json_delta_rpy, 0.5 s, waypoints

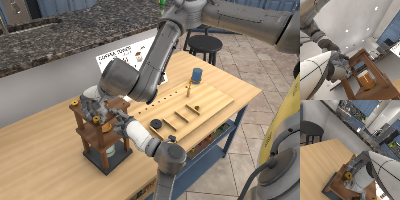R 605 143 323, 0 -1 -100, 100 -3 0, 28, tips 15 29 134, 26 72 135, 6 73 135, -11 44 64. L 569 90 251, 87 6 -49, -49 -4 -87, 0, tips 27 -85 102, 31 -118 131, 5 -44 70, -11 -40 63. Base. Camera 186 463 836, 42 -64 -65, -83 -56 2

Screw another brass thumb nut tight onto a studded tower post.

{"right": {"position": {"x": 2.7, "y": -1.2, "z": -0.7}, "rotation": {"roll": 0.5, "pitch": 0.0, "yaw": 54.3}, "grip": 0.17, "thumb": {"thumb_x": 1.3, "thumb_y": 5.6, "thumb_z": 0.0}, "index": {"index_x": -0.8, "index_y": -7.0, "index_z": 0.1}, "middle": {"middle_x": 0.0, "middle_y": -5.6, "middle_z": 0.8}, "ring": {"ring_x": 0.0, "ring_y": 0.0, "ring_z": 7.0}}, "left": {"position": {"x": 0.6, "y": 0.7, "z": -5.3}, "rotation": {"roll": 0.5, "pitch": 0.9, "yaw": 0.1}, "thumb": {"thumb_x": 0.3, "thumb_y": -0.1, "thumb_z": 0.3}, "index": {"index_x": -1.7, "index_y": 19.5, "index_z": 4.9}, "middle": {"middle_x": 0.1, "middle_y": 0.2, "middle_z": -1.2}, "ring": {"ring_x": 0.0, "ring_y": -0.1, "ring_z": 0.4}}, "base": {"forward": -0.1, "left": 0.1, "turn_left": 0.0}}
